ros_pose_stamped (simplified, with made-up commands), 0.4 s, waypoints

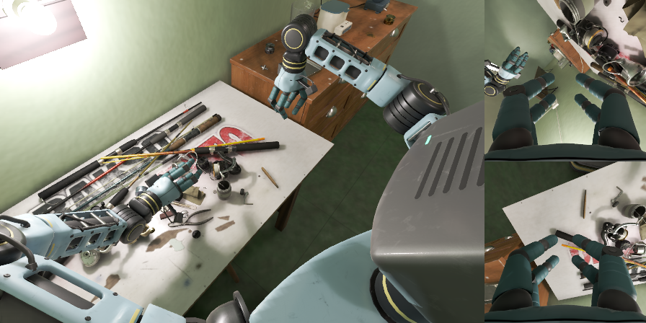R 575 -166 229, -4 -1 -100, -17 98 0, 20, tips 19 -18 131, 19 18 131, -19 18 131, -19 -18 131. L 520 149 143, 58 -80 -16, 50 50 -71, 29, tips 19 23 131, 19 -23 131, -19 -23 131, -19 23 131. Camera 60 190 734, 58 -25 -78, -36 -93 3
right_pose: {position: {x: 0.5745, y: -0.1665, z: 0.2285}, orientation: {x: 0.088, y: -0.996, z: 0.001, w: 0.020}}
right_gripper: {position: 0.0199}
right_thumb: {thumb_x: 0.0186, thumb_y: -0.0181, thumb_z: 0.1306}
right_index: {index_x: 0.0186, index_y: 0.0181, index_z: 0.1310}
right_middle: {middle_x: -0.0186, middle_y: 0.0179, middle_z: 0.1311}
right_ring: {ring_x: -0.0186, ring_y: -0.0179, ring_z: 0.1311}
left_pose: {position: {x: 0.5198, y: 0.1487, z: 0.1432}, orientation: {x: 0.055, y: 0.760, z: -0.496, w: 0.416}}
left_gripper: {position: 0.0293}
left_thumb: {thumb_x: 0.0186, thumb_y: 0.0226, thumb_z: 0.1308}
left_index: {index_x: 0.0186, index_y: -0.0230, index_z: 0.1310}
left_middle: {middle_x: -0.0186, middle_y: -0.0233, middle_z: 0.1311}
left_ring: {ring_x: -0.0186, ring_y: 0.0232, ring_z: 0.1314}

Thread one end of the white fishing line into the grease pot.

right_pose: {position: {x: 0.5743, y: -0.1664, z: 0.2287}, orientation: {x: 0.088, y: -0.996, z: 0.002, w: 0.019}}
right_gripper: {position: 0.0202}
right_thumb: {thumb_x: 0.0186, thumb_y: -0.0174, thumb_z: 0.1307}
right_index: {index_x: 0.0186, index_y: 0.0185, index_z: 0.1310}
right_middle: {middle_x: -0.0186, middle_y: 0.0176, middle_z: 0.1310}
right_ring: {ring_x: -0.0186, ring_y: -0.0176, ring_z: 0.1311}
left_pose: {position: {x: 0.4951, y: 0.1830, z: 0.1777}, orientation: {x: 0.057, y: 0.760, z: -0.497, w: 0.414}}
left_gripper: {position: 0.0298}
left_thumb: {thumb_x: 0.0186, thumb_y: 0.0227, thumb_z: 0.1309}
left_index: {index_x: 0.0186, index_y: -0.0235, index_z: 0.1309}
left_middle: {middle_x: -0.0186, middle_y: -0.0234, middle_z: 0.1310}
left_ring: {ring_x: -0.0186, ring_y: 0.0236, ring_z: 0.1315}
